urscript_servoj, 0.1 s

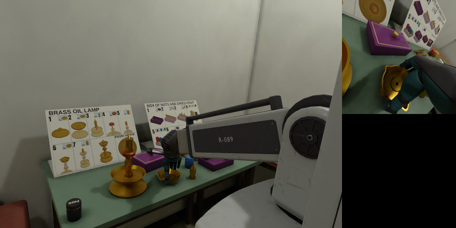R joints 0 69 54 -31 -41 52, 648 -48 19, 0 0 -100, 83 -55 0, 93, tips 16 -10 121, 22 106 118, 3 106 122, -12 99 120, -28 98 100. Torso joints 694. Base. Camera -84 381 493, 84 -49 -22, -49 -87 6
servoj([0.0004, 1.1986, 0.054, -0.5326, -0.7102, 0.9065])
rq_move(0)
set_thumb([0.016, -0.010, 0.121])
set_index([0.022, 0.106, 0.118])
set_middle([0.003, 0.106, 0.122])
set_ring([-0.012, 0.099, 0.120])
set_little([-0.028, 0.098, 0.100])
set_torso([0.694])
set_base([0.000, 0.000, 0.0000])

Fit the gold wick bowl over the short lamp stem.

servoj([-0.0053, 1.2410, 0.045, -0.5125, -0.7493, 0.8816])
rq_move(20)
set_thumb([0.014, -0.002, 0.122])
set_index([0.021, 0.096, 0.121])
set_middle([0.005, 0.098, 0.124])
set_base([0.000, 0.000, -0.0001])
